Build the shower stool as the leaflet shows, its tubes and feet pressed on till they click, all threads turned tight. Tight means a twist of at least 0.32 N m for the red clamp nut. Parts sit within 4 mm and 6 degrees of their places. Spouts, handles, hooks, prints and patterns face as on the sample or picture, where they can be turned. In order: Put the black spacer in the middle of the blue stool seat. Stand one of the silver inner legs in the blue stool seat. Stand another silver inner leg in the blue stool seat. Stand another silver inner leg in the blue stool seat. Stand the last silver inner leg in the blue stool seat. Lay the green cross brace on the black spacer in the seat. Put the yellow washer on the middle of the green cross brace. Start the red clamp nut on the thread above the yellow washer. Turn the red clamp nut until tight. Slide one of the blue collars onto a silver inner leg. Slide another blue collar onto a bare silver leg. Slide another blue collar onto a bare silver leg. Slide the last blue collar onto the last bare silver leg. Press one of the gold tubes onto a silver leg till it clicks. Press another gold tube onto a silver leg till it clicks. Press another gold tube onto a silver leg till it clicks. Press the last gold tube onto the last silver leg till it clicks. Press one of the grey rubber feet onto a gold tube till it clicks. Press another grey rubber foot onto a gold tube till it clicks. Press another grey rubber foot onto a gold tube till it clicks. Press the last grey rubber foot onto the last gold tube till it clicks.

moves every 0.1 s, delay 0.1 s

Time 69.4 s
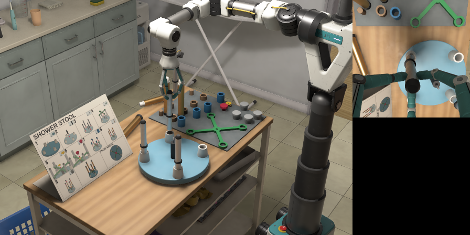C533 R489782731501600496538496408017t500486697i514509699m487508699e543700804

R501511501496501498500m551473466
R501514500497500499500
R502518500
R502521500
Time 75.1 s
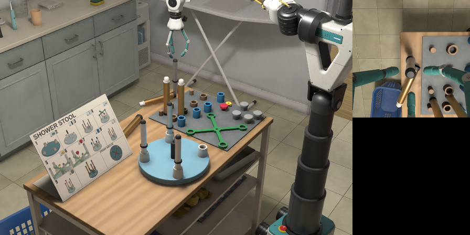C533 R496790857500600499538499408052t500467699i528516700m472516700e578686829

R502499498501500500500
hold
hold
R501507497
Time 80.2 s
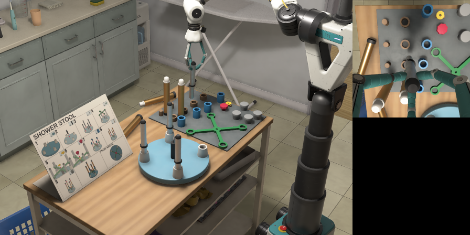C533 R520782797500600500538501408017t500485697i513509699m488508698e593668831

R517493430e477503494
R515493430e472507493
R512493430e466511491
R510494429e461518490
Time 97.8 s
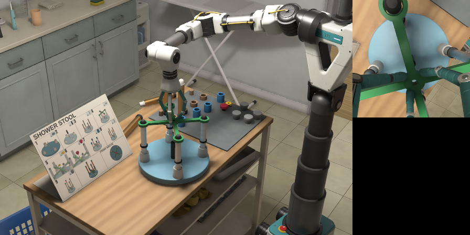C533 R493795699505600495580493441029t500485695i521510698m478510698e532718781

R501537500
R501531500
R502523500
R502515500
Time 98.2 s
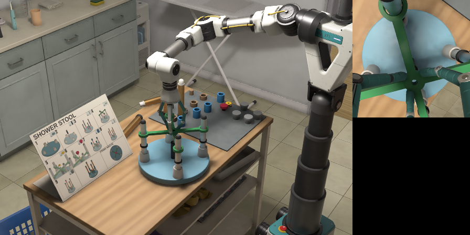C533 R493807699505600495580493441029t500485696i521510698m478510698e532722780

R502511500
R502508500
R502507500
hold
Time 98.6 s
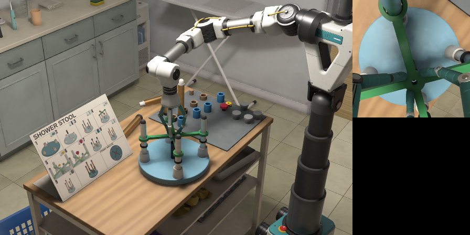C533 R493810699505600495580493441029t500485696i521510698m478510698e533724780

R502501500
hold
hold
hold
R501503500
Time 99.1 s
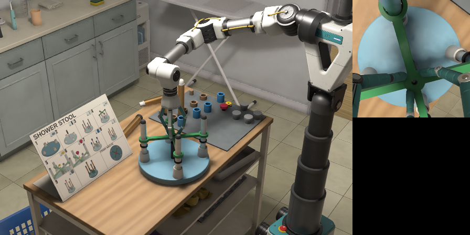C533 R493811699505600495580494441029t500485696i521510698m478510698e533724780

R501508500t500524491i446477469
R502511500
R502510500
R502508499
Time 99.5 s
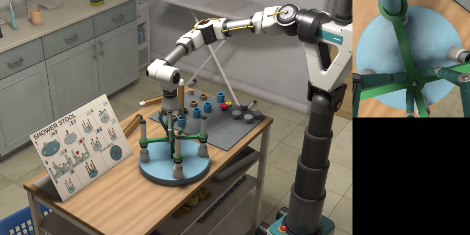C533 R493815700505600495580494441029t500485696i521510698m478510698e533725779

R501506499
R501504499
hold
R502499500
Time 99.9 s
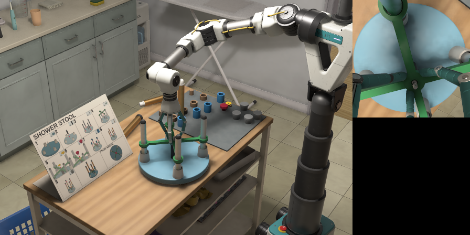C533 R492817699505600495580494441029t500485696i521510698m478510698e533726779

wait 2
Rt500512496i470488488m531488488
R502499499t500499500i500500501m500500501
Ri501500500m499500500
R502497498t500499500i501501500m499501500
R502488499t500499500i501501499m499501499e498493501
R502476500t500498500i501501500m499501500
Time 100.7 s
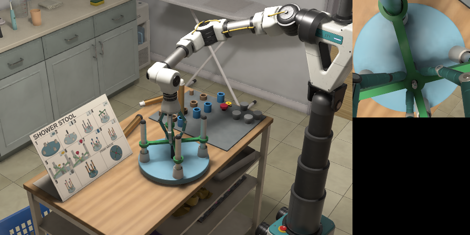C533 R493816699505600495580494441035t500482696i524511698m475511699e533726779

R501458501t500487502i507505500m493506500
R502445502t500485503i507506501
R501434501t500488503m495505501
R502431500t500494502
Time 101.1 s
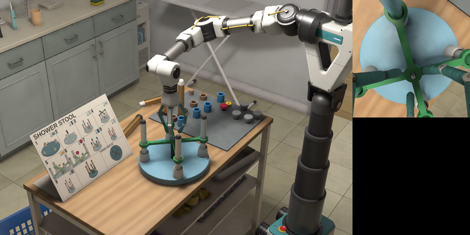C533 R493800699504600495580494441056t500467699i531517699m469517699e532719781

R502431500
R502436500
R502448500
R502462501
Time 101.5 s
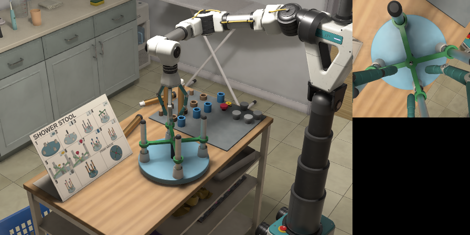C533 R493780699504600495580494441059t500464700i531518699m468518700e531713782

R501478500
R501489500
hold
R502498500
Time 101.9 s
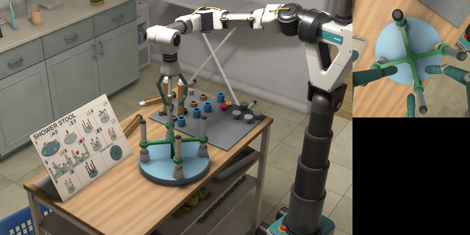C533 R493773700505600495580494441059t500464700i531518699m468518700e530712781

hold
hold
B496500495
B483501483
B468503467
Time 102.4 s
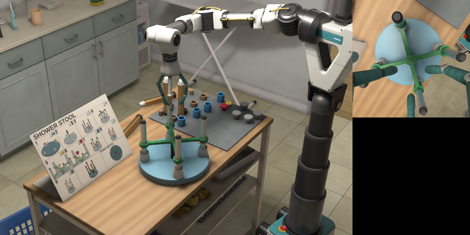C533 R494774704505600496579493439059t500464700i531518699m468518700e534712786

B457505456
B455505454
B461504460
B475502474
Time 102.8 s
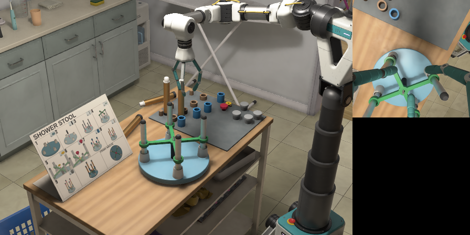C533 R513772739503600494570494429059t500464700i531518699m468518700e560712811

hold
hold
hold
hold
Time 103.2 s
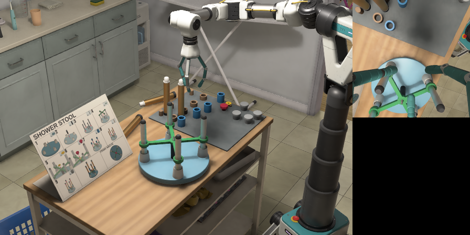C533 R512773739504600495569493428059t500464700i531518699m468518700e564712814

hold
hold
hold
R504495504500501500500t500502500i499500501m502499500
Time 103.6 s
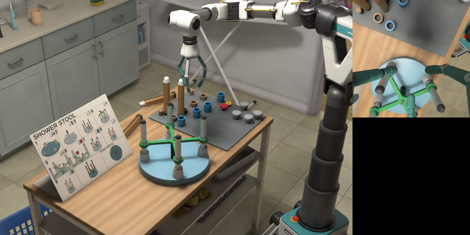C533 R513773740504600495569494428059t500464700i531518699m468518700e563712814

R509493510500502500500t500502499i499500500
R516501522500505500500t500513497i485492497m515491497
R523515532501508500500t500503500i498499500m502499500
R529526541501510500500t500506499i492495498m509495498
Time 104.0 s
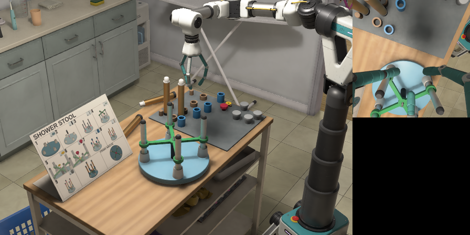C533 R516774746503600495566494425040t500473698i523513698m478513698e568710820

R532532545501511500500t500495501i505502501m495503501
R533534547501512501500i503502501
R534534547501512500500t500496501
R534534547501512500500
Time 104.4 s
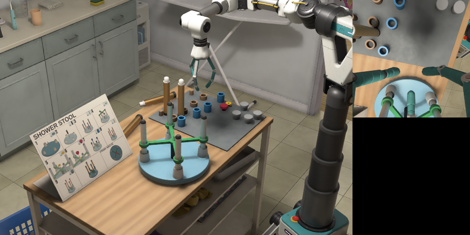C533 R528787764502600496553495416049t500469699i527516699m473515699e580701834

R534534548501512500500
R534535548501512500500
R533534548501512500500
R533534548501512500500
